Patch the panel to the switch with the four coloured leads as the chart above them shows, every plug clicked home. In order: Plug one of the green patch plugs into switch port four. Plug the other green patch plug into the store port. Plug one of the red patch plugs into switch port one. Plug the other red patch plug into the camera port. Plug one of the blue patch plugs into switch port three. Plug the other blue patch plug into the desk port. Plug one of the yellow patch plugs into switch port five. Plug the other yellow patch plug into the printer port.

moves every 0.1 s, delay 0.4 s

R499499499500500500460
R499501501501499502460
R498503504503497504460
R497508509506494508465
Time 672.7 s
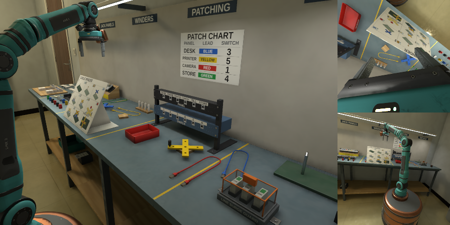C518 R394518550500600500400500508110

R496511514508491511500
R495515517510489514500
R494516519511487515500
R494516520512487516500
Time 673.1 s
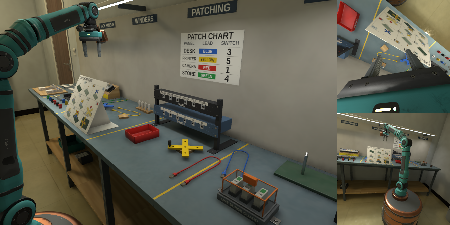C518 R394519551496600502400496505050

R494516520512487516500
R494516520512487517500
R494516520512487517500
R494515519512487517500
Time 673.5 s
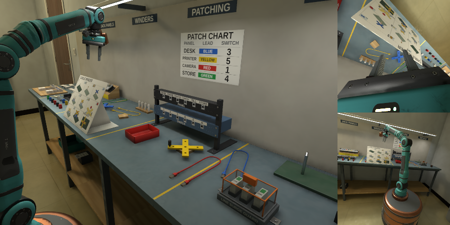C518 R392524557480597512402481491050

R494515519512487517500
R494515519512487517500
R494515519512487517500
R494514518512487516500
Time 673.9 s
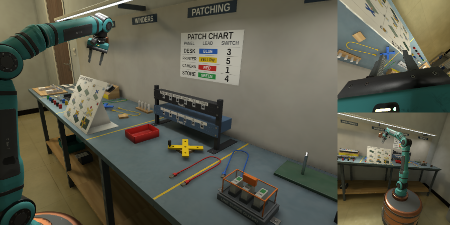C518 R391530564460590519410466474050

R494513516512488515500
R495511514510489513500
R496508511508492511500
R497505507505494507500
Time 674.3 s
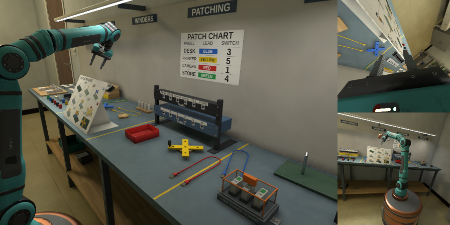C518 R389535570442578523422455456050

hold
hold
hold
hold
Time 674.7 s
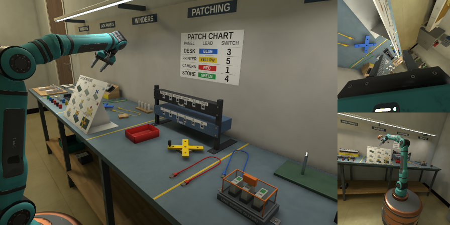C518 R388538574430568524433451444050

hold
hold
R498498498
hold
hold
R498498498
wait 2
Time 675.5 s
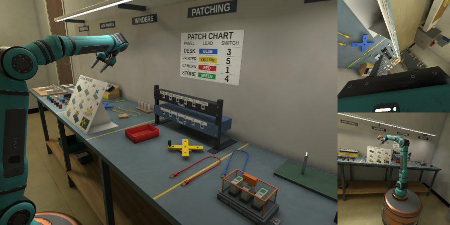C518 R388538574429567523435450443050

R498500498
R495507496
R492514494
R490519492
R489521491
R489521490
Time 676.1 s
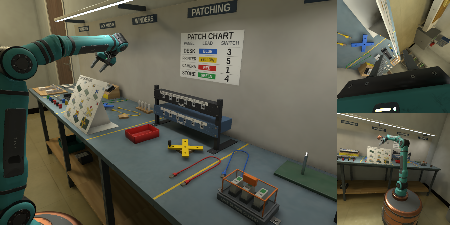C518 R388538574429567523435450443050

R489521490500500500500
R490522490
R490522490
R490520491
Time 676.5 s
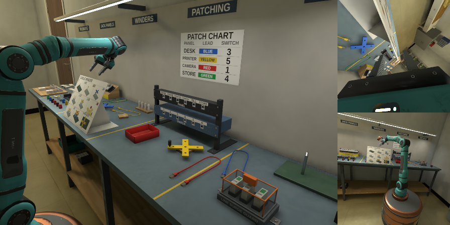C518 R385544572429566523435450443050

R491517492
R493511494
hold
hold
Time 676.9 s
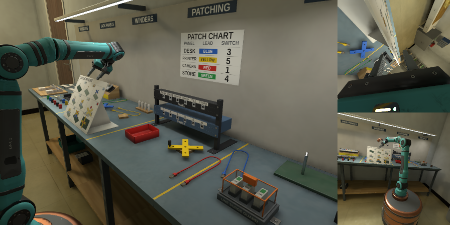C518 R382552569429566523435450443050

R499499499500500500460
R499499499500500500460
R499499499500500500463
hold
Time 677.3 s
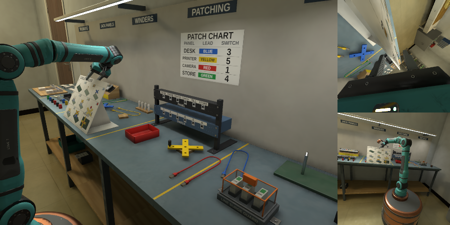C518 R380556568429566523435450443050

hold
hold
R499486499
R497473498
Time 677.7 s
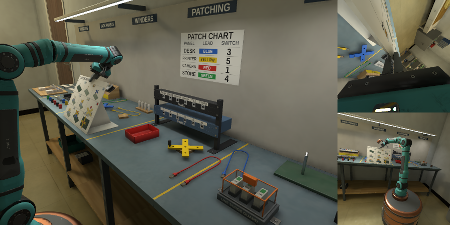C518 R380556568429566523435450443003

R486458497
R472452495501499501500
R453462492501498501500
R438476490500497500500
R428489488500497500500
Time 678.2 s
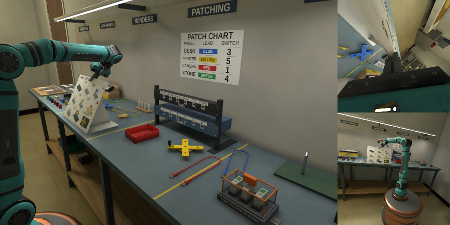C518 R380552568429567523435450443003

R424495488500497500500
R423498488500497501500
R423498488500497501500
R423499488499497501500
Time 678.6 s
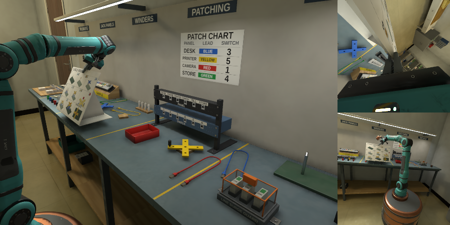C518 R366541566429567522436450442003

R423498488499496500500
R423499488
R423500489500496500500
R423503491
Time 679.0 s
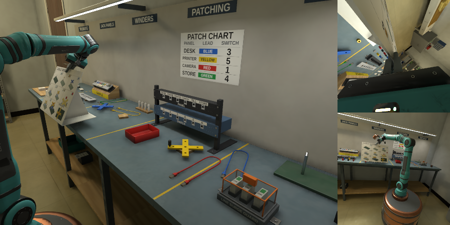C518 R342541563428566520438450439003

R424507493500496501500
R425511497500496501500
R426516500499496501500
R427521505499496500500
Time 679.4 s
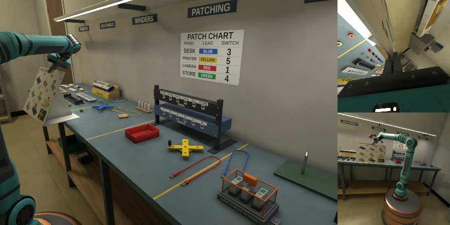C518 R317541559427567517440451437003

R429526508499497500500
R432531512500497500500
R434535515499497501500
R438540518499496501500
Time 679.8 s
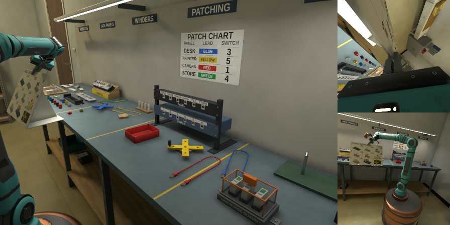C518 R294545559427566515442450435003

R441543521
R445546524499497500500
R447547525499497500500
R449550525499497500500
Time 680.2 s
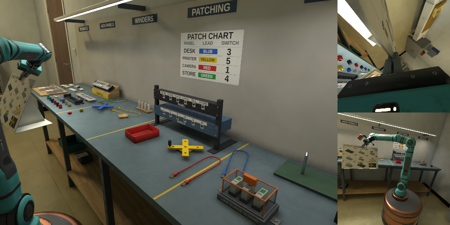C518 R272555563426566512444451433003

R452553524500497500500
R455556523500497500500
R459559522
R463562520499498500500
